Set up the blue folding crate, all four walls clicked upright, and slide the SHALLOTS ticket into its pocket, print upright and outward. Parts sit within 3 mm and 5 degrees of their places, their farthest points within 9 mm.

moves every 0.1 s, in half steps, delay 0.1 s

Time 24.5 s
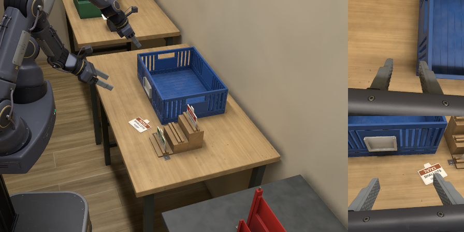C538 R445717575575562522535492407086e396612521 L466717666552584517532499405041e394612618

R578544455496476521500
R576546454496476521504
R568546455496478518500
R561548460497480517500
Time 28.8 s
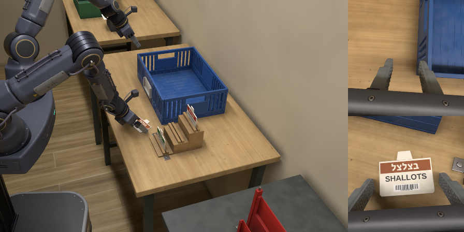C538 R474755558543582537565500424092e439638501 L465717666552584517532499405041e393612618

hold
hold
R498498499500500500497
hold
hold
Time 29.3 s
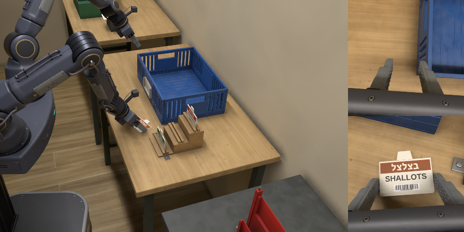C538 R474755558543582537565500424089e438638501 L465717666552584517532499405041e393612618

hold
R499484497 L498494492497500501540
R498466499 L496488483494500501540
R498452503501498494500 L495478473489498503540
R496446510502498485500 L493472462484498507540
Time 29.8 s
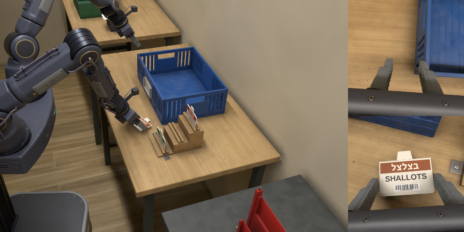C538 R474750558544582538565500424089e436633501 L465715664551585514532496405043e393611616

R497450517503496473500 L495466452480498506540
R496456521504494467500 L496462446477496507540
R496460526505492465500 L495464445476496508528
R495460527506492464500 L496466443476498508524
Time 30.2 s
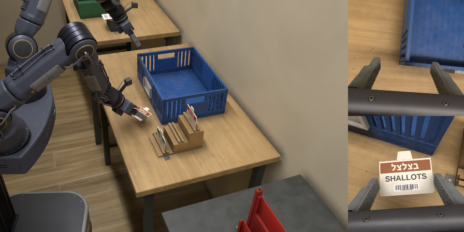C538 R473740563558570542567488426089e434631501 L465708653547588501535482408087e392606611

R494462529506494464500e493510531 L493472444476498508500
R490462534505494463500 L492476441476498508500
R489464540505492463500 L493482439476498508500
R487464546505492463500 L494486437476498508500
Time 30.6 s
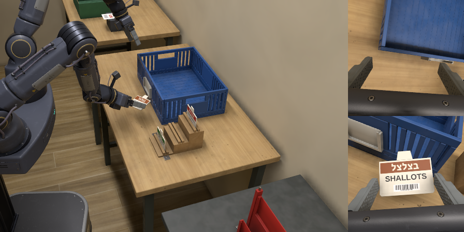C538 R472732570572550548565473429089e432633509 L464703641541590485539468413105e390604608

R483466553506494464500 L494494437477496507500
R478466562507492462500 L494498435474496507500
R477466566506492464500e468530565 L494502435474498507500
R475468569505494463500 L494504435477498507500
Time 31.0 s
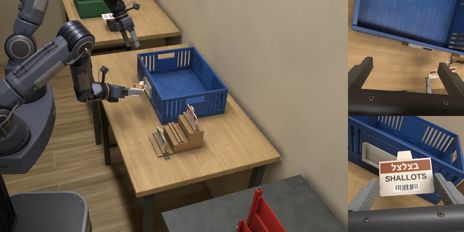C538 R468725583580526554560459431089e427639521 L463702627537588469543455422105e391604607

R474468571505494463500 L493504439479498508500
R474470568505492465500 L495502447480498506500
R479474555504494472500 L496502462486498503500
R486482534503496481500 L495500478493498503500
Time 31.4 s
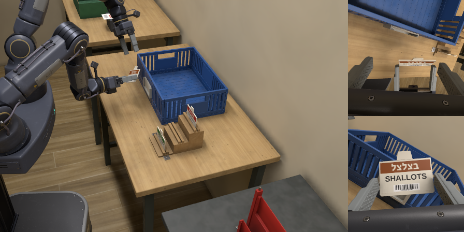C538 R463718598581502559550446432089e419646533 L462703615533584456547445431105e392605607

R490490515 L499498487497500501500
hold
hold
hold
